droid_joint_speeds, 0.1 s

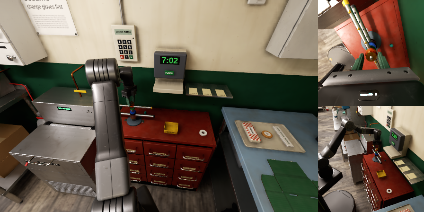R joints 18 57 49 0 74 130, 672 -272 183, -1 0 -100, 52 -85 -1, 42. Torso joints 482. Base. Camera -93 -45 756, 68 -40 -62, -51 -86 0

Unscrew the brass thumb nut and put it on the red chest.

[0.00, 0.01, -0.02, 0.00, 0.03, 0.75, 0.98, 0.000, 0.000, 0.000, 0.00]
